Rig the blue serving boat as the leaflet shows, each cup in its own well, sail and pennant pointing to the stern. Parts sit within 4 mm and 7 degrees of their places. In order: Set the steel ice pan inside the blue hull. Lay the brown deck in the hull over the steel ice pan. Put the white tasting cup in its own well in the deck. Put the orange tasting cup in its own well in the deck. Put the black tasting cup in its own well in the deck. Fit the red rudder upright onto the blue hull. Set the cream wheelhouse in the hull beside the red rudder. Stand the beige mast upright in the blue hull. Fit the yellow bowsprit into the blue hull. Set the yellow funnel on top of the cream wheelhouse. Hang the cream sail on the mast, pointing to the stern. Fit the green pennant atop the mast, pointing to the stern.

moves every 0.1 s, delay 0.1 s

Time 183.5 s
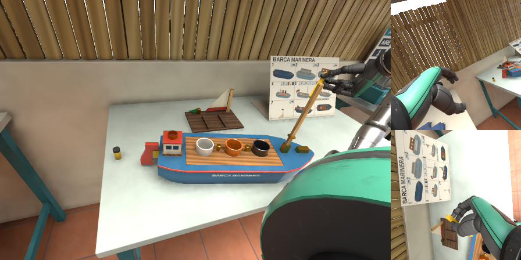C538 R611547386434534567557581515004t515538624i523558625m505558624r490543556l478542551e587572308 L375535218527574561509561421060t515491624i523416625m507416625r490460566l479461559e425541125 E460532

R519535478499514513500t501515494i499490496m500492496e498528475
R519538476499514514500t501514495m500493497e502529467
R519538476500514514500t501514495i499491497e503528463
R519539476500514514500e502525460
R519539476499514513500e502522458
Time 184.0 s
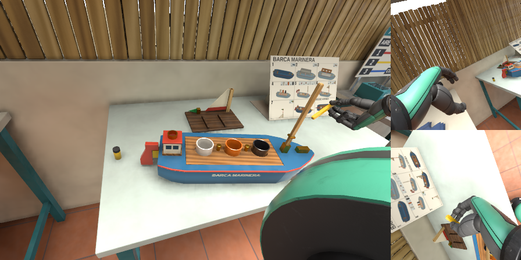C538 R622565374447519583538593503005t515537624i523557625m506558624r490543556l478542551e587586294 L375535218527574561509561421060t515491624i523416625m507416625r490460566l479461559e425541125 E460532

R519539476499514513500e498519463
R518539476500514514500t501513495i498492497e489518474
R518538476500514514500i498493497m500494497
R517537477500513513500
R512534480500512512500
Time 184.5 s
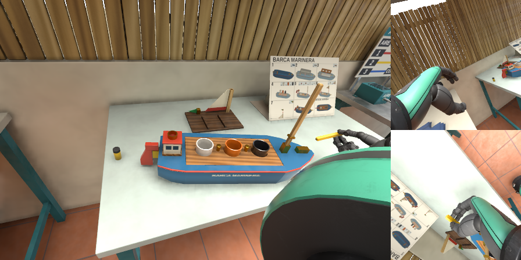C538 R633587361468508594511599496005t515537624i523557625m506558624r490543556l478542551e581598277 L375535219527574561509561421060t515491624i523416625m507416625r490460566l479461559e425541125 E460532

R505529484500510510500
R495518490499506506500t501515494i499491497m499493497
R488508495t501517494m499492497
R490502498
R496500500500500500500
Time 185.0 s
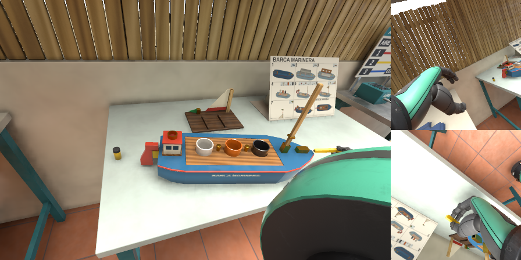C538 R632595357476505597501600495005t515537623i524557625m506558625r490543556l478542551e574602275 L375535219527574561509561421060t515491624i523416625m507416625r490460566l479461559e425541125 E460532

Rt502515494
Rt501514495
Rt501513496i498492497m500493497
hold
Rm500494497
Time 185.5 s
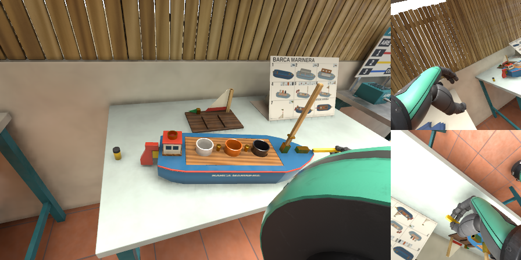C538 R632595357477505597501600495005t515537624i523557625m506557625r490543556l478542551e574603275 L375535219527574561509561421060t515491624i523416625m507416625r490460566l479461559e425541125 E460532

Rt501512496i499493498
R500500500t501511496i499494498m500495498
R498501500501501501500
R495503500t501510497
R494503501502501501500i499495498m499496498
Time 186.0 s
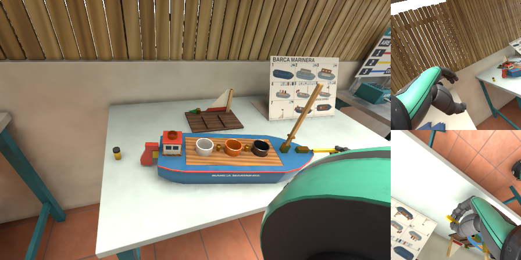C538 R631596357477504597500600496005t515537624i523557625m507558625r490543556l478542551e572603274 L375535219527574561509561421060t515491624i523416625m507416625r490460566l479461559e425541125 E460532

R494503501502501501500
R494502501501501501500
R493501500
R493500500
R492500499500500501500
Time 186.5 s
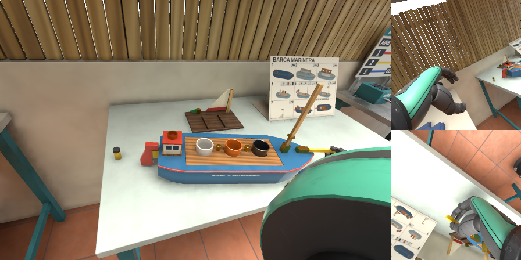C538 R628597357479503598499600497006t515537624i523557625m506558625r490543556l478542551e569604274 L375535219527574561509561421060t515491624i523416625m507416625r490460566l479461559e425541125 E460532

R490500499
R488500499
R487500499
R487500499
R488499499
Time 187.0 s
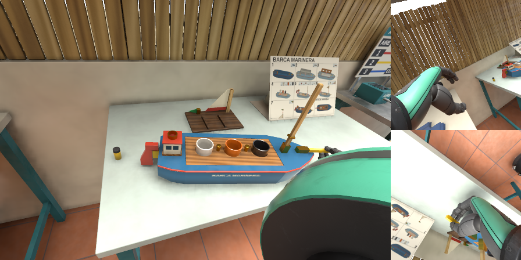C538 R621597357479502598498600497006t515537624i523557625m506558625r490543556l478542551e564606273 L375535219527574561509561421060t515491624i523416625m507416625r490460566l479461559e425541125 E460532

R489500499
R493500500
hold
hold
R499499500
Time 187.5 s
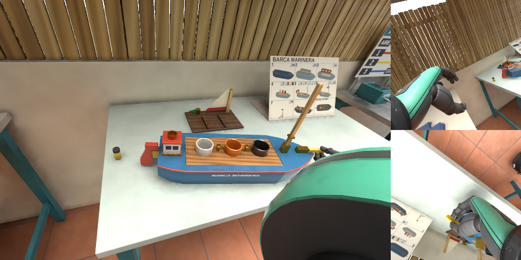C538 R619597356479502598498600497006t515537624i523557625m506558625r490543556l478542551e562607272 L375535219527574561509561421060t515491624i523416625m507416625r490460566l479461559e425541125 E460532

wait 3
Rt500505498i500497499m500497499
Rt501500500i500499500m500499500
Rt500499500i500501500m500501500
Rt500499500i500502500m500502500
Rt499498500i500503500m500503500
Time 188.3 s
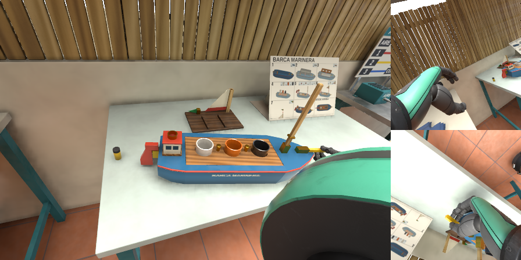C538 R618597356479502598498600497008t516535624i523558625m506559625r490543556l478542551e562607272 L375535219527574561509561421060t515491624i523416625m507416625r490460566l479461559e425541125 E460532

Rt500497500i500503500m500503500
Rt499492500i500508500m500507500r500498503l500499501
Rr500497504l501498505
Rm500505500r500498507l500499504
Rt500497500l500499503
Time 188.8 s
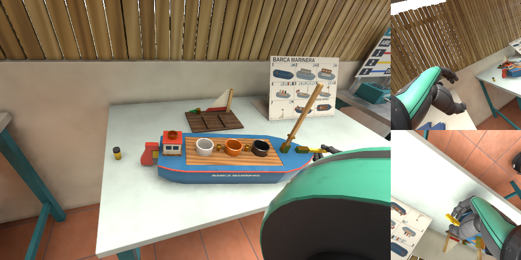C538 R618597356479502598498600497022t515529624i523566625m506565625r490541558l478540553e562607272 L375535219527574561509561421060t515491624i523416625m507416625r490460566l479461559e425541125 E460532

Rr500500504l500500502
hold
Rr500500502l501500502
Rr500500502
R501500496l500500502
R503499490l500500502
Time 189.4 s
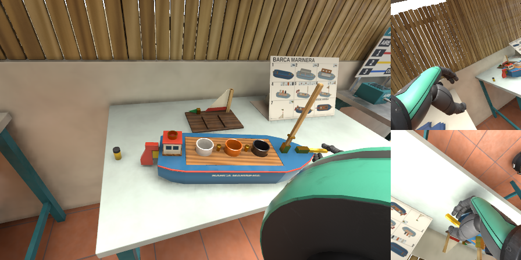C538 R618597356479502598498600497026t515526624i523567625m506567625r490540565l479540558e562607272 L375535219527574561509561421060t515491624i523416625m507416625r490460566l479461559e425541125 E460532

R504499483
R505499479
R505499480
R504499484
R503499489
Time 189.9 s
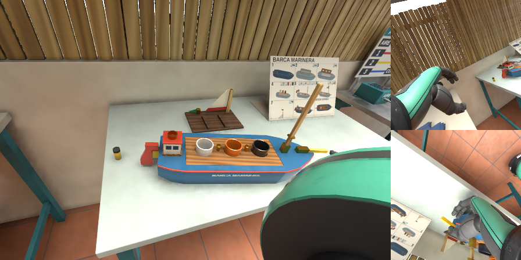C538 R621596348479502598498600497026t515526624i523567625m506567625r490540566l478540559e562607269 L375535219527574561509561421060t515491624i523416625m507416625r490460566l479461559e425541125 E460532

hold
hold
hold
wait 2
R498492493502496498500t500494500i500506500m500506500
R496484486504492496500t500491500i500509500m500509500e507500490
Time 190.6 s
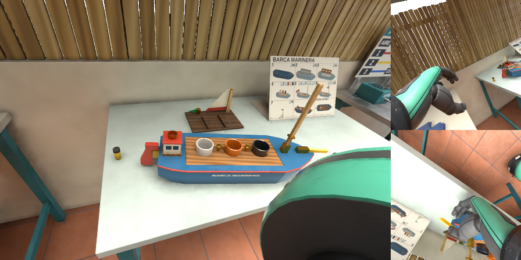C538 R621596345478502598498600497026t515526624i523567625m506567625r490540566l478540559e562608268 L375535219527574561509561421060t515491624i523416625m507416625r490460566l479461559e425541125 E460532

R494476478507488494500e514499478
R492472475508485493500t500496500e519496468
R490471475509484492500e520494464
R488474478509484492500e516492466
R485480482510485491500e510494472
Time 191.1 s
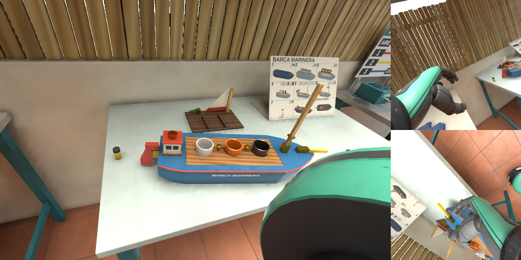C538 R616583334456495590510599511044t515517624i523576625m506576625r490540566l478540559e571605252 L375535219527574561509561421060t515491624i523416625m507416625r490460566l479461559e425541125 E460532

R482483486511485491500e506494475
R480487490511485491500e501497484
R479489493511486491500
R477493496511486491500
R475495498511486491500
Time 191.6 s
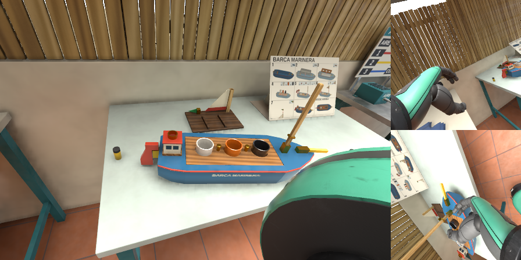C538 R606575327435489575520593531044t515517624i523576625m506576625r490540566l478540559e571604245 L375535219527574561509561421060t515491624i523416625m507416625r490460566l479461559e425541125 E460532

R473497500511486491500e493500492
R472498502511486491500e494500489
R473499502512487491500
R473500503512487491500e487506508
R472500504512487491500e488505507
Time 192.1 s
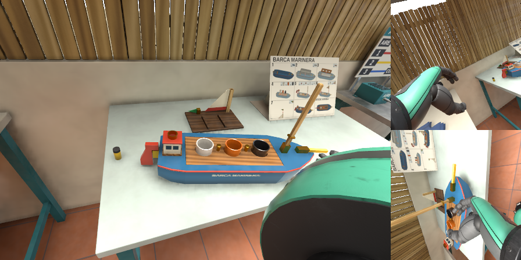C538 R590574327416488553524579556044t515517624i523576625m506576625r490540566l478540559e565605244 L375535219527574561509561421060t515491624i523416625m507416625r490460566l479461559e425541125 E460532

R471500504511487491500e491503502
R471499503511487491500
R472498503512487491500
R472499503512487491500
R471499503511487491500
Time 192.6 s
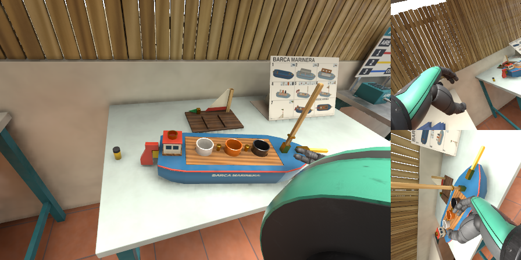C538 R576574327406494532521563575044t515517624i523576625m506576625r490540566l478540559e562607246 L375535219527574561509561421060t515491624i523416625m507416625r490460566l479461559e425541125 E460532

R471499503511487490500
R471498503512487490500
R471499503512487491500e503499497
R471498503512487491500e512495488
R471498502511487491500e519492485
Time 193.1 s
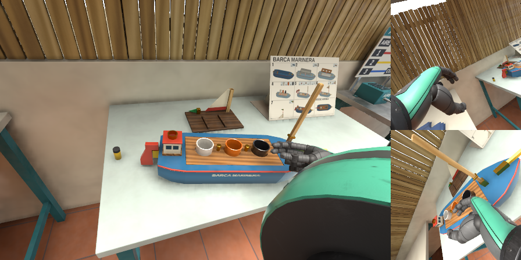C538 R561574328401506509511543590044t515517624i523576625m506576625r490540566l478540559e560607247 L375535219527574561509561421060t515491624i523416625m507416625r490460566l479461559e425541125 E460532

R471498502511488491500e521492488
R470499503512488491500e515495497
R470499503512488491500e507499506
R469498503512487490500
R469498503512487490500
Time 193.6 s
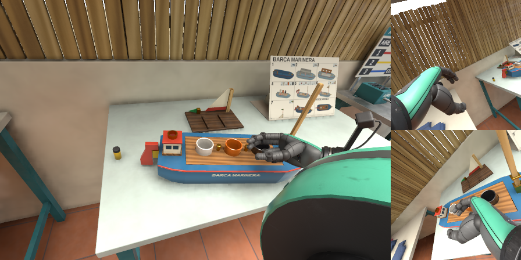C538 R545574329403523489494523597044t515517624i523576625m506576625r490540566l478540559e567605244 L375535218527574561509561421060t515491624i523416625m507416625r490460566l479461559e425541125 E460532

R469498502512488491500
R468497502512488491500e510498511
R467497502513488491500e518495510
R467498502513488491500e525492511
R467499502512488492500e525491515
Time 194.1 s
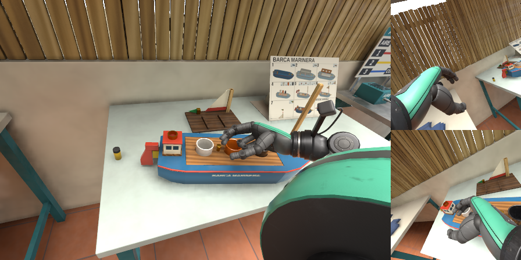C538 R527574330414545474472502596044t515517624i523576625m506576625r490540566l478540559e575603252 L375535219527574561509561421060t515491624i523416625m507416625r490460566l479461559e425541125 E460532

R466498502512488492500e518493521
R466498502513488492500e510495525
R465498502513489491500
R465498502513489491500
R465498502513488492500
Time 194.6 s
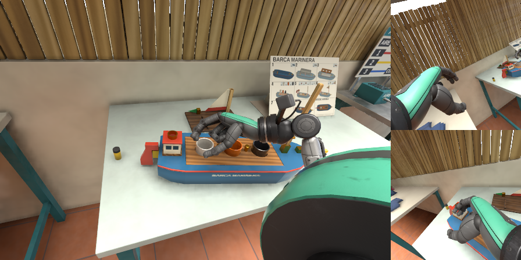C538 R512574330428562469453488587044t515517624i523576625m506576625r490540566l478540559e581601262 L375535219527574561509561421060t515491624i523416625m507416625r490460566l479461559e425541125 E460532

R465497502513488492500
R465498502513488492500
R465498502513488492500
R464498501513489492500
R464497501513489492500
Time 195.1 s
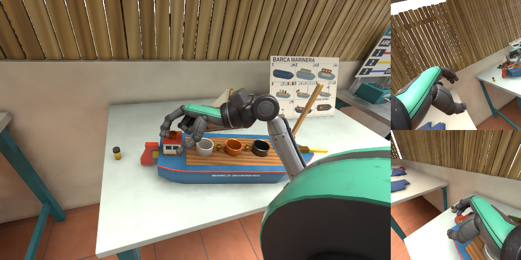C538 R494574331445579471432479570044t515517624i523576625m506576625r490540566l478540559e582596282 L375535219527574561509561421060t515491624i523416625m507416625r490460566l479461559e425541125 E460532

R464497501513488492500
R465498501513488492500
R465499501514488492500
R465499501514488492500
R465500502513488492500
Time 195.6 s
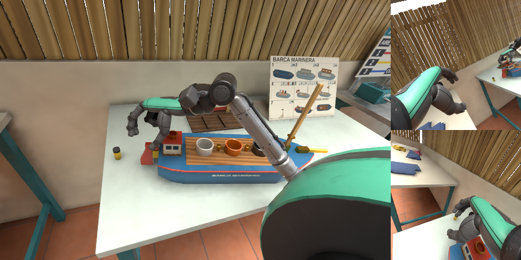C538 R475574332466593483414477546044t515517624i523576625m506576625r490540566l478540559e574584307 L375535219527575561509561421060t515491624i523416625m507416625r490460566l479461559e425541125 E460532

R466502504512488492500
R467506506513488492500
R469511510513488492500
R472516514512488492500
R476523520512488492500
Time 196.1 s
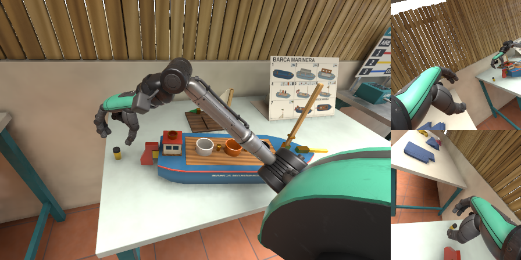C538 R459578336484599499403484521044t515517624i523576625m506576625r490540566l478540559e558579318 L375535219527575561509561421060t515491624i523416625m507416625r490460566l479461559e425541125 E460532

R479530526512488491500
R484535529510488491500
R488535529508490493500
R492528523507493495500
R494519516505495497500
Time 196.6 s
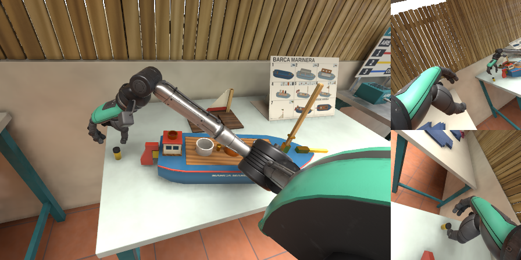C538 R451593348497599513400497500044t515517624i523576625m506576625r490540566l478540559e550577320 L375535219527575561509561421060t515491624i523416625m507416625r490460566l479461559e425541125 E460532

R497509508
R499503503501499500500
hold
hold
hold
R500508501
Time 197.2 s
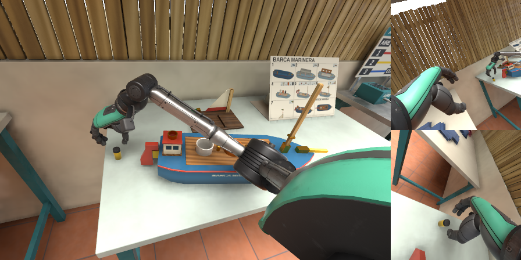C538 R450598353499599517400500495044t515517624i523576625m506576625r490540566l478540559e547577320 L375535219527574561509561421060t515491624i523416625m507416625r490460566l479461559e425541125 E460532

R500517502500501499500
R500522502
R500519502
R500517502
R500515502
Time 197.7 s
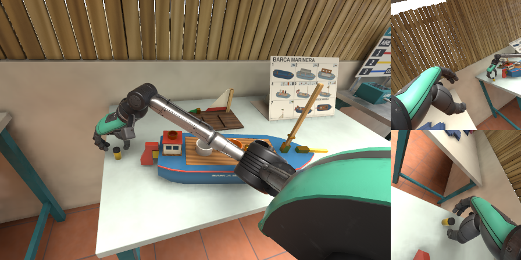C538 R450605354500599517400501496044t515517624i523576625m506576625r490540566l478540559e548579319 L375535219527574561509561421060t515491624i523416625m507416625r490460566l479461559e425541125 E460532

R500510501
hold
hold
hold
Rt500506500i500495500m500495500
hold
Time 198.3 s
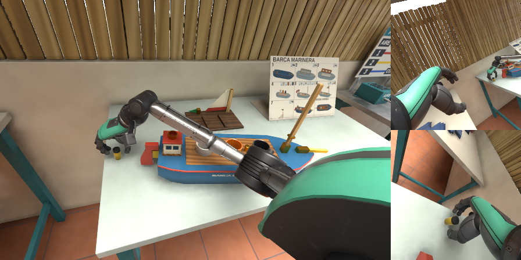C538 R449610355500599517400501496044t515517624i523576625m506576625r490540566l478540559e548581318 L375535219527574561509561421060t515491624i523416625m507416625r490460566l479461559e425541125 E460532

Rt500506500m500495500
Rt500505500i500496500m500495500
Rt500504500i500496500m500495500
Rt500504500i500496500m500495500
Rt500504500i500496500m500495500
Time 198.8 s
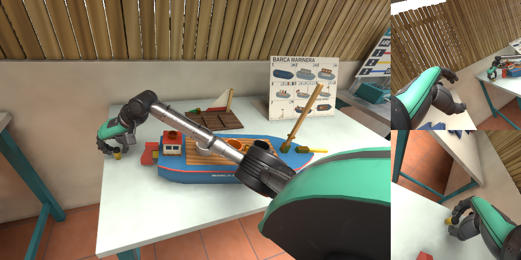C538 R449610355500599517400501496026t515526624i523568625m506567625r490540566l478540559e548581318 L375535219527574561509561421060t515491624i523416625m507416625r490460566l479461559e425541125 E460532

Rt500504500i500496500m500495500
Rt500504500i500496500m500495500
Rt500504500i500495500m500495500
Rt500504500i500496500m500495500
Rt500500499i500495500m500501500
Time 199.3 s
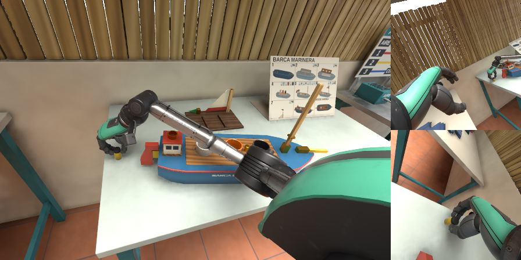C538 R449609355500599517400501496017t515530625i523563625m506562626r490540566l478540559e548581318 L375535219527574561509561421060t515491624i523416625m507416625r490460566l479461559e425541125 E460532

Rt501511497i500496499m500495498r500500499l501500499
Rt502522492i499492497m500491495r500500497l501500498
Rt503526491i498490496m499488495l501500497
Rt502519494i498491497m499491496r500500497
R500495500t502519494i498490497m499490496r500500497l500500498
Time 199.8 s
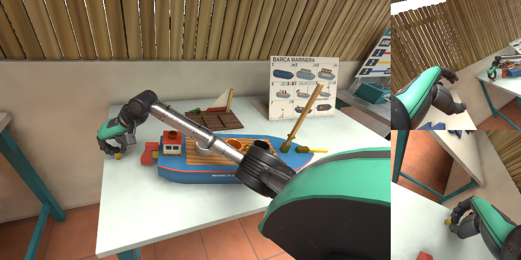C538 R449610355500599517400501496013t515533624i524562625m506561625r490540563l479540557e548581318 L375535219527574561509561421060t515491624i523416625m507416625r490460566l479461559e425541125 E460532

R500487500m500490496l500500498
R500482500r500500497l500500498
R500482500
R501487500t501519493r500501497l501501498
R500493500
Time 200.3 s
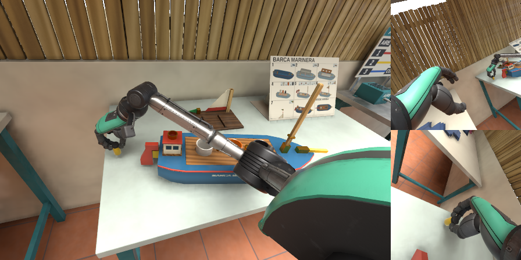C538 R449603355500599517400500496014t516533624i523562626m506560625r490540560l479540554e547579319 L375535219527574561509561421060t515491624i523416625m507416625r490460566l479461559e425541125 E460532

Rr500501498l500501498
hold
Ri499489496r500501498l500501498
hold
hold
R502493499r499501499
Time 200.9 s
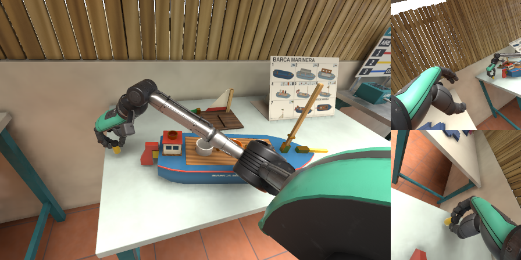C538 R449602355500599517400501496013t515533624i524562625m506560625r490542557l479542551e547578320 L375535219527574561509561421060t515491624i523416625m507416625r490460566l479461559e425541125 E460532

R506485499500501500500
R513475499500503500500
R520469498499504500500
R528464498499505501500
R535463497499505501500t501521492i497489496m500489495r500501500
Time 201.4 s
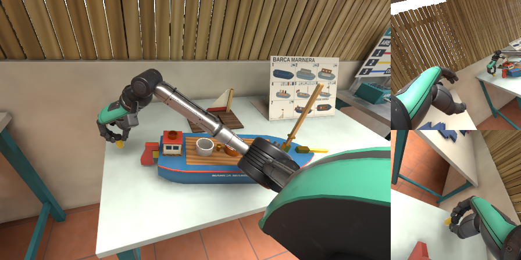C538 R454593354500599517400500500013t515533624i524561625m506560625r490542556l478542551e551576321 L375535219527574561509561421060t515491624i523416625m507416625r490460566l479461559e425541125 E460532

R539465496499506501500t502524491i497488495m500488494
R541468495499506500500t502527490i497486495m500486494
R542469495499506500500
R543470496499506500500t503527489
R544475496498506500500m499486493e533489493
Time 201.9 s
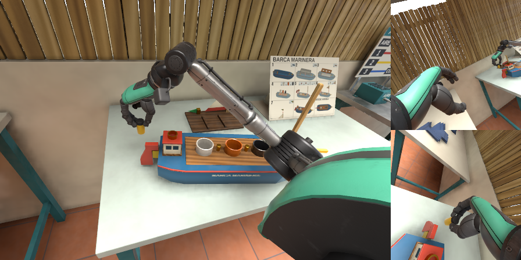C538 R474575352500599516400498510013t515533624i524562625m506561626r490543556l478542551e566570321 L375535219527574561509561421060t515491624i523416625m507416625r490460566l479461559e425541125 E460532

R542481496498505500500
R536491496498505500500
R529500497499504500500
R517509498
R507512500
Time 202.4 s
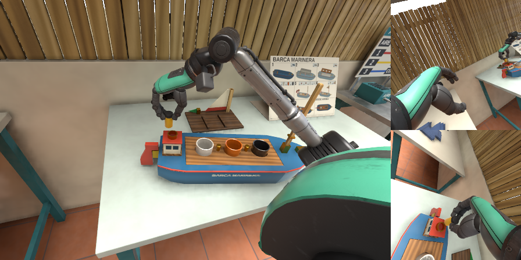C538 R493568349500599515402497519013t515533624i524562625m506560625r490543556l478542551e583566316 L375535219527574561509561421060t515491624i523416625m507416625r490460566l479461559e425541125 E460532

R501509501t501519493i498489496m500490495
Rt501518494m500490496
hold
hold
hold
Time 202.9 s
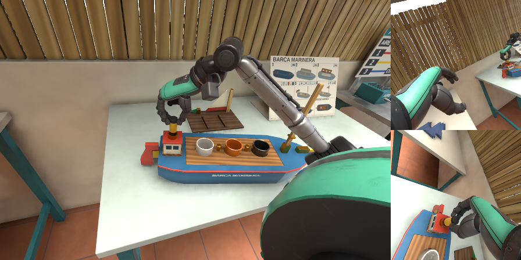C538 R495571349501599514402498519013t515533624i524562625m506561625r490543556l478542551e585567314 L375535219527574561509561421060t515491624i523416625m507416625r490460566l479461559e425541125 E460532

R500503500
R500506500
R500507500
R500506500
R500506500
